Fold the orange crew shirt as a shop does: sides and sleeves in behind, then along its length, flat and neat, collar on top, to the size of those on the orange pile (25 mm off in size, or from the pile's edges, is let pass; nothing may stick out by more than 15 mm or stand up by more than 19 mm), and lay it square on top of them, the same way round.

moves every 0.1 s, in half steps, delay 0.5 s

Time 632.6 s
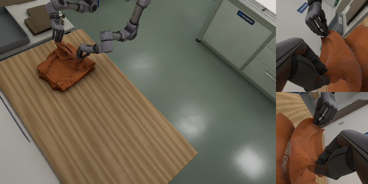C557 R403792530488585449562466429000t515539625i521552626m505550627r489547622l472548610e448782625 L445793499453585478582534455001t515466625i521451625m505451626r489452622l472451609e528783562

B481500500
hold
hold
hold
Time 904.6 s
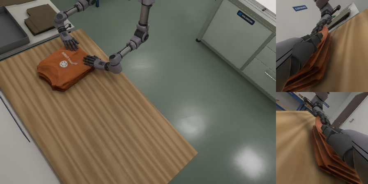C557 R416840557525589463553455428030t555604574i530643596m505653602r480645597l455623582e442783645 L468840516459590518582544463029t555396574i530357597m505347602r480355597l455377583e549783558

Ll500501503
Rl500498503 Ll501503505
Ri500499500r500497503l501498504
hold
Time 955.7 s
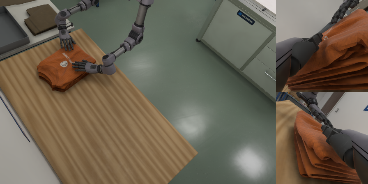C557 R413830551517589458535454418028t555604574i530642599m505652604r480644598l456621585e448784647 L452830497456589509588545483028t556396574i530360601m505347602r480355597l456378585e538782551

R462498464 L536500532
R468498470 L532502528
R482508482 L518508516i500501500
R494518494 L504518506i500497496
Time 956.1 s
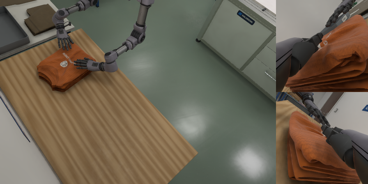C557 R408828546518589458535454418029t555604574i530643597m505654602r480644598l456621585e443783642 L457828501456589509588545483028t556396575i530360601m505347602r480355597l456378585e544783555

R500526498 L498526502
R502530498 L498530500
R502532498 L498532500
R502532500 L498532502i500501500
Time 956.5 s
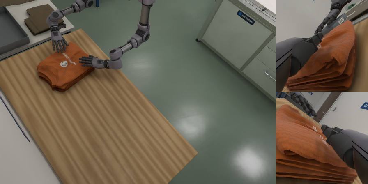C557 R401829540518589458535454418029t555604574i530643597m505654602r480644598l456621585e437782635 L464828507456589509588545483028t556396575i530360601m505347602r480355597l456378585e551783560

R502526500 L498528502i500497496
R502522500 L500524502
R500518500 L500516500
R502512500 L498510502
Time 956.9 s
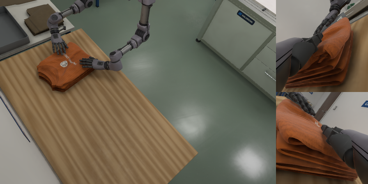C557 R401835539518589458535454418029t555604574i530643597m505654602r480644598l456621585e436781633 L463835507456589509588545483028t556396575i530359600m505347602r480355597l456378585e550783560

R502510500t501500500 L498510504t500500499i500500499r500501501
R502512500 L500512504i500499498
R502514500 L500512502i500499497
R504514502t501499500i500500501m500499500 L500514502t501500500i501496492r500502502
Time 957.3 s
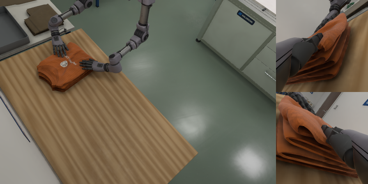C557 R401839539518589458535454418029t555604574i530643597m505654602r480644598l456621585e435781632 L463839507455589509587546483029t555396575i530359600m505346602r480355597l456378585e548783559

Rt502499500 Li500498496m500501501
Rt501499500l500500501 Li500497493r500503503
Rm500499501 Li500499498
Rt501499501i500498502l500500501 Li500501503r500503504
